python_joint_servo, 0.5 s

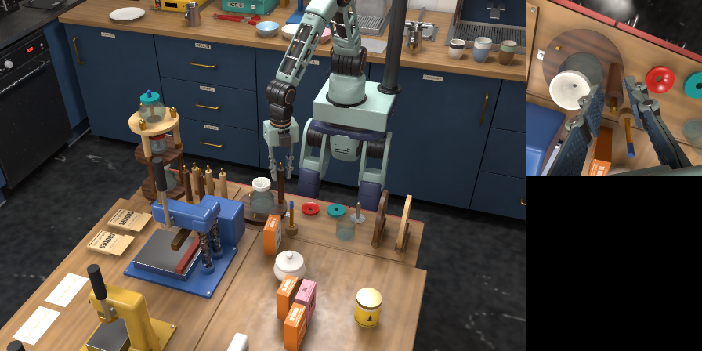R joints 1 26 -13 110 8 44 126, 481 -88 141, 1 0 -100, -60 80 -1, 31. Torso joints 421. Base. Camera 1775 402 1172, -74 -31 -60, -37 93 -3
arm.servo_j([0.012, 0.454, -0.219, 1.915, 0.132, 0.776, 2.192])
arm.gripper.move(0.031)
torso.move(0.421)
base.move(0.000, 0.000, 0.000)

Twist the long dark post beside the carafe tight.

arm.servo_j([0.229, 0.444, 0.038, 1.915, -0.014, 0.775, 1.120])
